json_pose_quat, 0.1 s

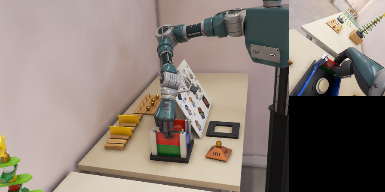R 480 -119 117, 6 4 -100, 74 67 7, 2, tips 15 38 124, 23 55 126, 6 55 125, -10 42 56, -22 42 51. Base. Camera 1078 783 714, -45 -82 -36, -86 51 -9
{"arm": {"position": [0.480, -0.119, 0.117], "rotation": [0.018, 0.405, 0.914, 0.029], "gripper": 0.002, "thumb": [0.015, 0.038, 0.124], "index": [0.023, 0.055, 0.126], "middle": [0.006, 0.055, 0.125], "ring": [-0.010, 0.042, 0.056], "little": [-0.022, 0.042, 0.051]}, "base": [0.000, 0.000, 0.000]}

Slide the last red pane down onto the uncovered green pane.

{"arm": {"position": [0.480, -0.119, 0.118], "gripper": 0.000, "thumb": [0.015, 0.043, 0.123], "index": [0.023, 0.052, 0.125], "middle": [0.006, 0.053, 0.124], "ring": [-0.011, 0.042, 0.057], "little": [-0.021, 0.041, 0.051]}}
